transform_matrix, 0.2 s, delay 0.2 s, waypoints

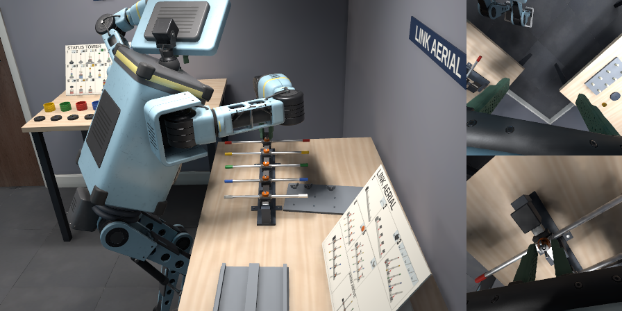R 481 -2 868, 0 -1 -100, 65 -76 0, 24. L 290 356 1136, 0 0 -100, 0 100 0, 110. Base. Camera -296 -1437 1628, 36 81 -46, 90 -43 -7
right matrix: 0.759 0.651 -0.003 0.481 0.651 -0.759 -0.006 -0.002 -0.006 0.003 -1.000 0.868; gripper: 0.024
left matrix: -1.000 0.000 0.000 0.290 0.000 1.000 0.000 0.356 0.000 0.000 -1.000 1.136; gripper: 0.110
base: 0.000 0.000 0.000

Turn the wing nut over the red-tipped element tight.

right matrix: 0.761 0.649 0.002 0.481 0.649 -0.761 -0.002 -0.002 0.000 0.003 -1.000 0.868; gripper: 0.023
left matrix: -1.000 0.000 0.000 0.290 0.000 1.000 0.001 0.356 0.000 0.001 -1.000 1.136
